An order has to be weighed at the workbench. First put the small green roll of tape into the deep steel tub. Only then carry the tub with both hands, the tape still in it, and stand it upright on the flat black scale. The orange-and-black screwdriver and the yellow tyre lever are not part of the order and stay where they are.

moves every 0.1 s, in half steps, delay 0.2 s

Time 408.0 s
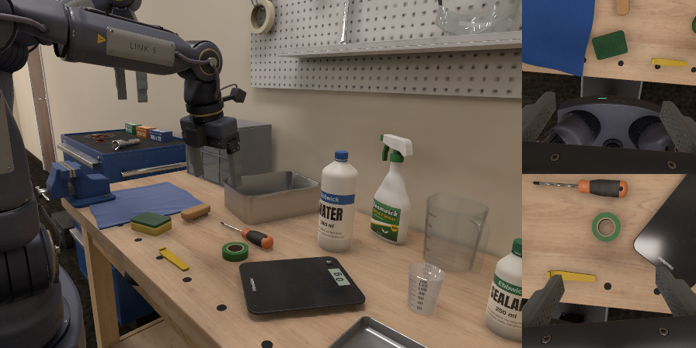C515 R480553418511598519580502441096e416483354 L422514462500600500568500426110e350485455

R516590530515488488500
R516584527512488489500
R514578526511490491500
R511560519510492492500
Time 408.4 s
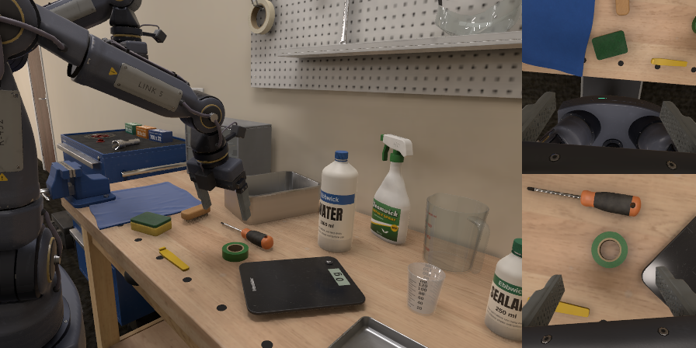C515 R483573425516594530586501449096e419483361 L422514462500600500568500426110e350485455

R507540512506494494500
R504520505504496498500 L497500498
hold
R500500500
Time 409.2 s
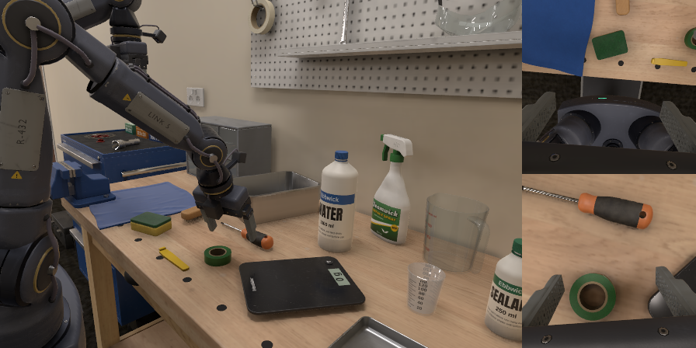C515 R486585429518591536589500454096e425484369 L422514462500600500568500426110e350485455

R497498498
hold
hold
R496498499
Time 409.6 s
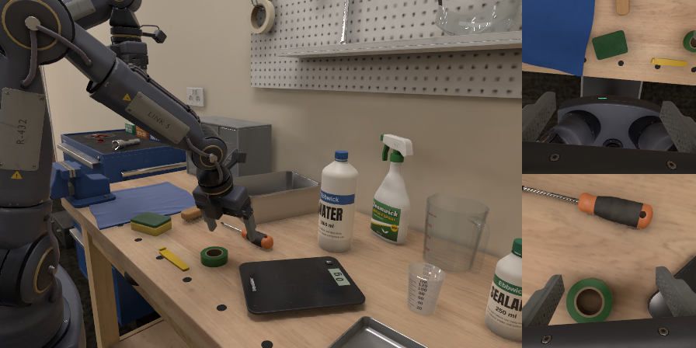C515 R486585429518591536589500454096e425484369 L422514462500600500568500426110e350485455

R488500497
R478504490
R464510481
R452518478e482496476
R456528483
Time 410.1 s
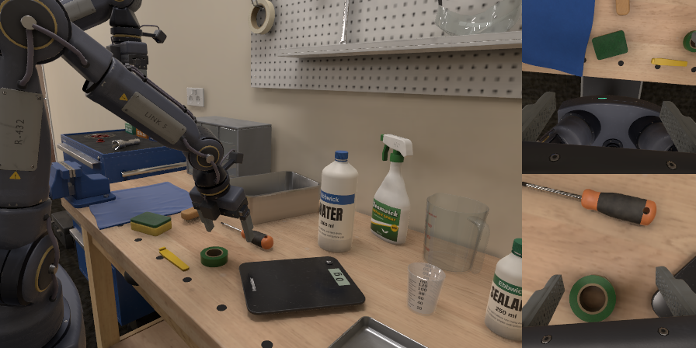C515 R484585428518591536589500454096e425484367 L422514462500600500568500426110e350485455

R471538490
R488542497
R496538502
R498526503
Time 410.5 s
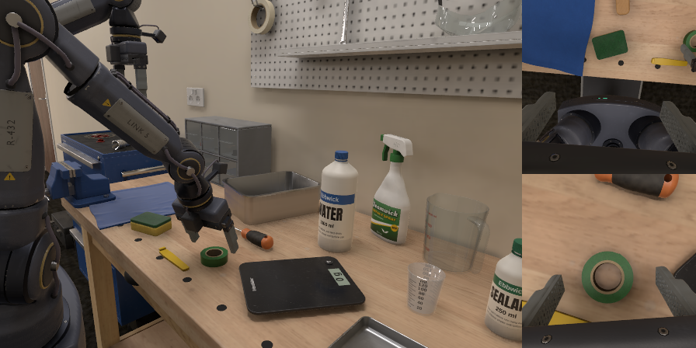C515 R476591424519591536589500454096e423484365 L422514462500600500568500426110e350485455

R499514502500500500460
R500504500501500498460
R500500500501500498460
R497500501500500500500
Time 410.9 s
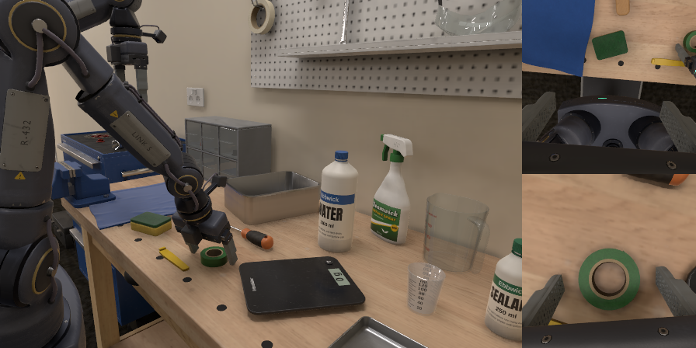C515 R475598425518591536589500454096e427485369 L422514462500600500568500426110e350485455

hold
R498498499500500500460
R498498499500500500472
hold
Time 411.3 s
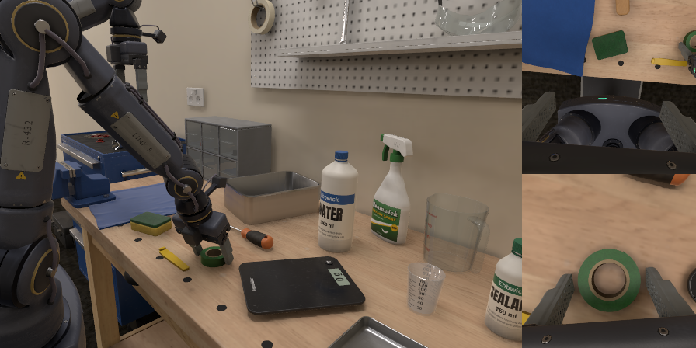C515 R475598425519591536589500454067e427485370 L422514462500600500568500426110e350485455

hold
R499488502
R501478506500502500500
R506462521500506500500
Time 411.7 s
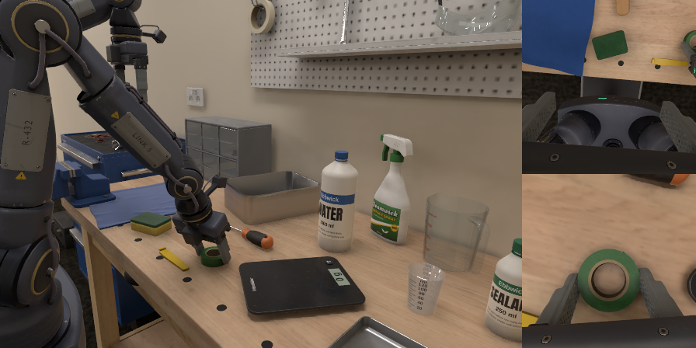C515 R475598425519591536589500454060e427485370 L422514462500600500568500426110e350485455

R511448538500510500500
R516440559500512500500
R523440573500516500500
R527444583501518498500e469510575
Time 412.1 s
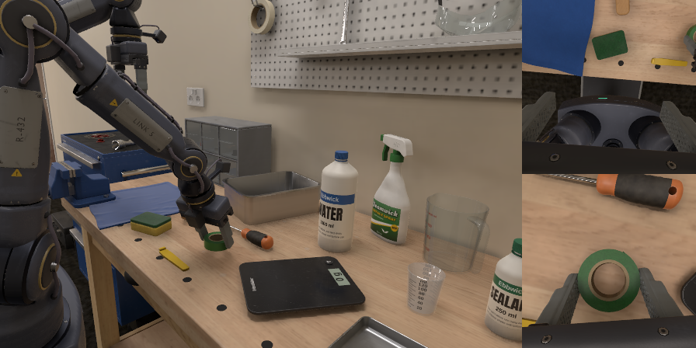C515 R477589431520591535586500449060e422484371 L422514462500600500568500426110e350485455

R525450589501518498500
R526454591501518498500
R529456594500518500500
R529460594500518500500
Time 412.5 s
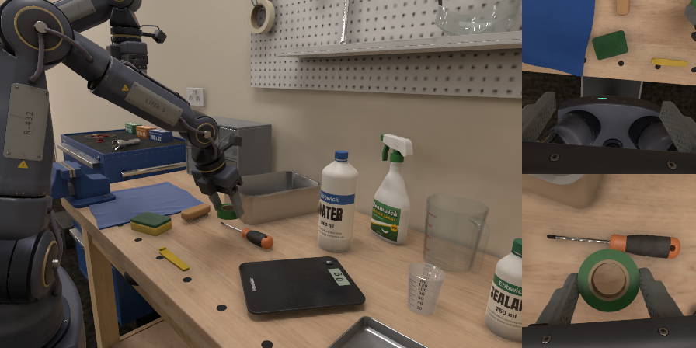C515 R483578449525591532579500439060e415486385 L422514462500600500568500426110e350485455

R528466595503518499500
R531472595503518499500
R533476599501518498500
R531486598501516498500e523568585
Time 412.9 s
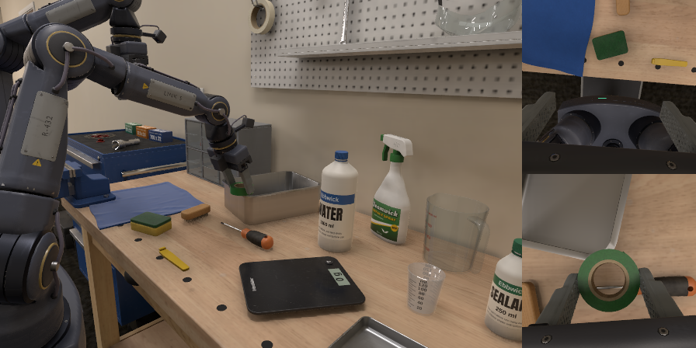C515 R490570470529591528570500428060e414493403 L422514462500600500568500426110e350485455

R528494598501516498500e536572576
R526502591501516498500e554570560
R525508579503514499500e561566545
R517510557503510499500e548556532
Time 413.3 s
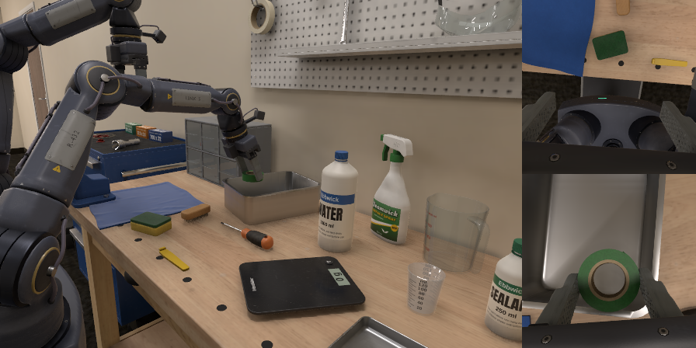C515 R496568491533592523560499420060e420507421 L422514462500600500568500426110e350485455

R511506534503506499500
R503502517
hold
R498496499
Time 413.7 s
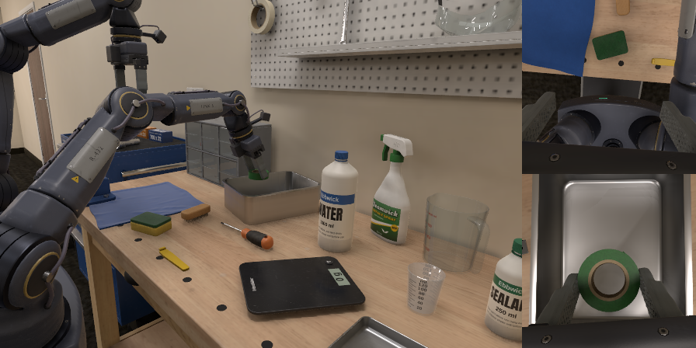C515 R500571502534591522554500416060e430518428 L422514462500600500568500426110e350485455

hold
hold
hold
hold
R499496497
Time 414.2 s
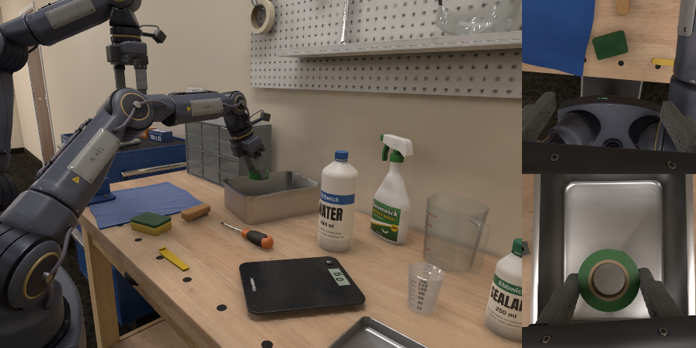C515 R500571502534591522554500416060e430519428 L422514462500600500568500426110e350485455

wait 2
R499498497
hold
R499506497
R499518497
R499538497
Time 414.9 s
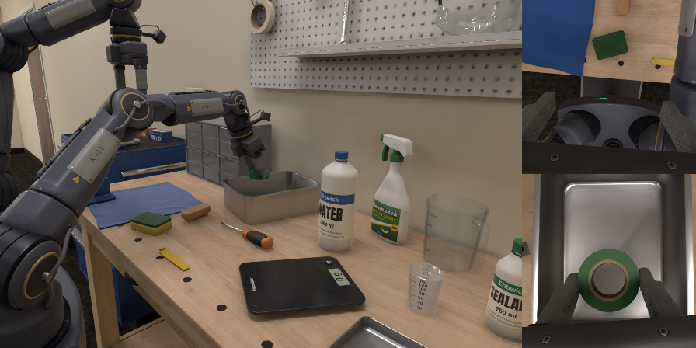C515 R500570502534591522554500416060e430519428 L422514462500600500568500426110e350485455

R499560497
R499576497
R499580497
R499572497
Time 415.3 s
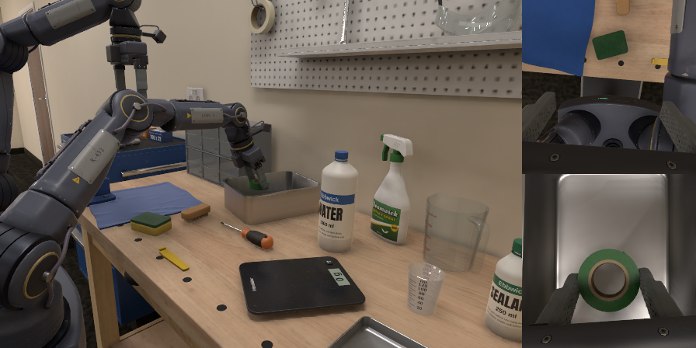C515 R500581502534591522554500416060e429520429 L422514462500600500568500426110e350485455

R499554497
R499536497
R498520496
R497510498500500500519
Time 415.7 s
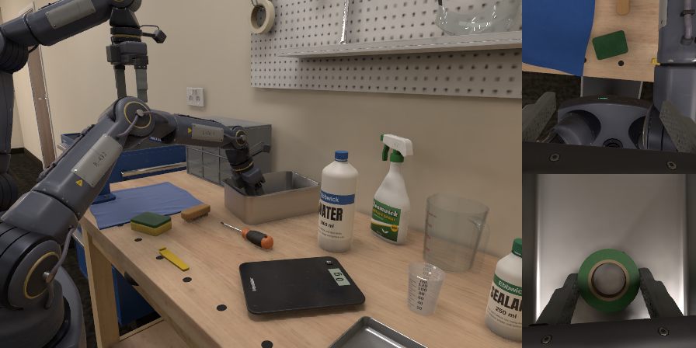C515 R500595502534591522554500416060e429523432 L422514462500600500568500426110e350485455

hold
hold
R499498497
hold
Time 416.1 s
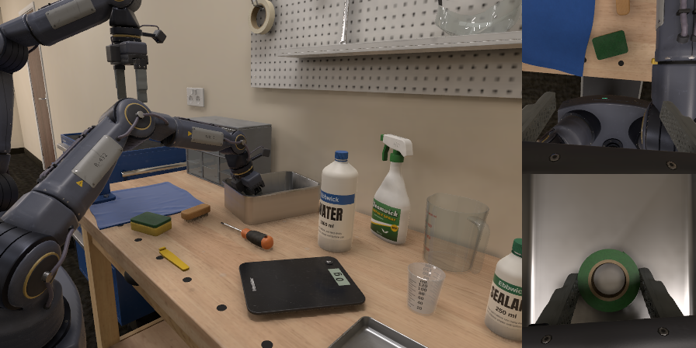C515 R500597502534591522554500416060e429524432 L422514462500600500568500426110e350485455

hold
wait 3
R498486499 L503506509501502498460
R501470498 L509516523502502497460
R502444497 L517530543504504493460
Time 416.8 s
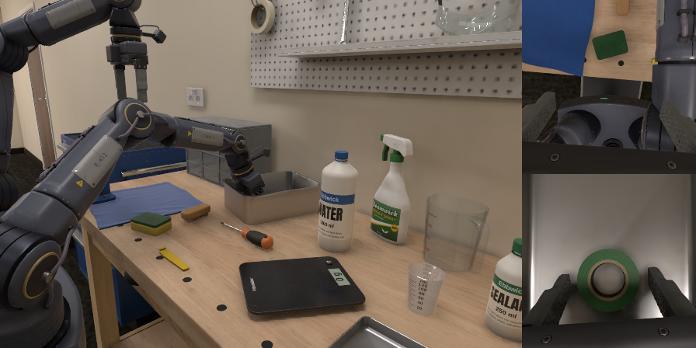C515 R500597502534591522554500416079e429524432 L422514462500600500568500426110e350485455

R506426494501502498464 L526544558506506492500
R519414489503504495500e499480487 L536556572508508488500
R536420478504504491500 L544562575509508489460
R558432467506506487500 L551564575511508488464
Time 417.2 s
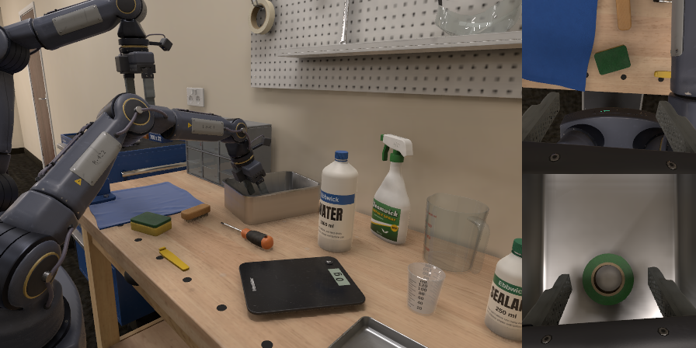C515 R501586502535591523554500416079e429521430 L426520471504600502565499424094e350485457

R574450458507508486500 L558566572509508487500
R580470455510508485500 L562566570509508487500
R573484459509506487500 L565566565509508487500
R557496466507504490500 L567566561509508487500
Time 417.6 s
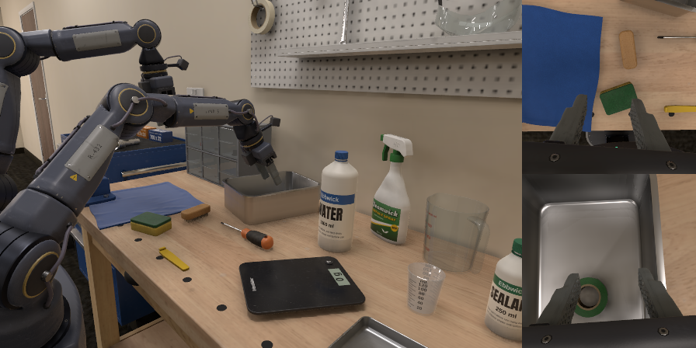C515 R512572496543587524550499413052e431516426 L437534487513599508561498421044e355487461

R533498479504502493500 L571564556509508487500
R515500488 L574564554511508488500
L575562550511508488500
L578566549509508487500
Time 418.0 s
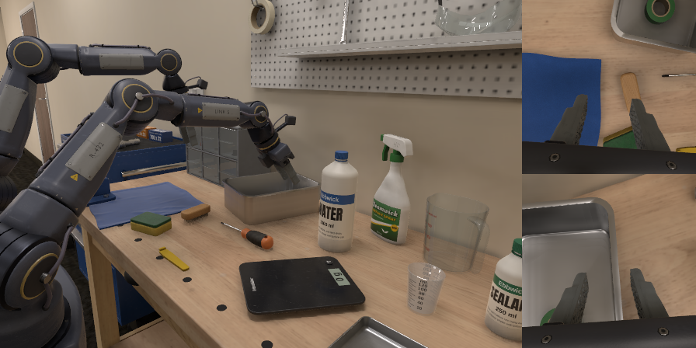C515 R525571489550582527547500412043e435514423 L451549501522597512556498417044e365492466

L578562545509508487500
L574556540509508487500
L567550533508508488500
L552536523506506492500
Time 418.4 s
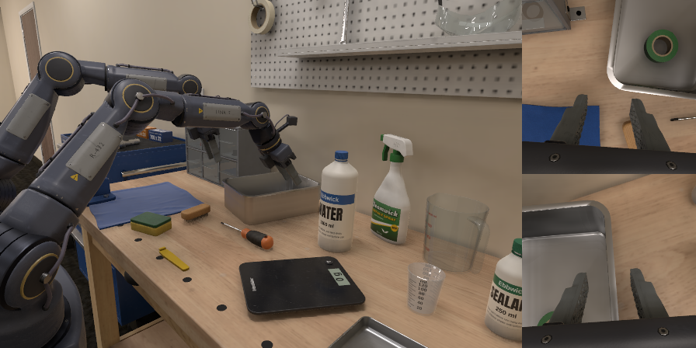C515 R525571489551582527547500412043e435514423 L468562512530594517551499414044e377500472

L534522513504502493500
L516508506
hold
hold
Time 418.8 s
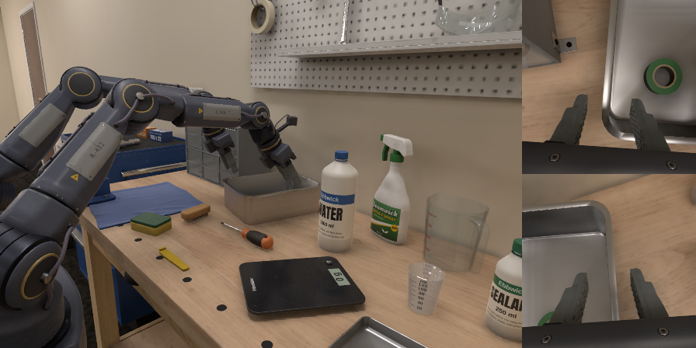C515 R525571489551582527547500412043e435514423 L479571517536591519547500412044e386507475

hold
L499498497
hold
R498500499 L499496494
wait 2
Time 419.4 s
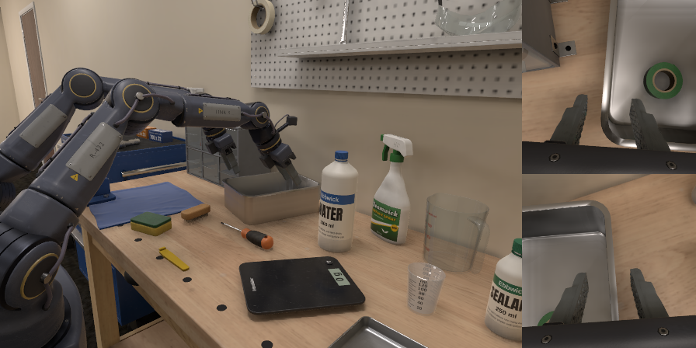C515 R525571489551582527547500412043e435514423 L480571518537591520547500412044e386508475

R497498498
hold
R498498499 L498500499
R503508499 L500508500
R506520502 L503520502
R512536508 L508536506
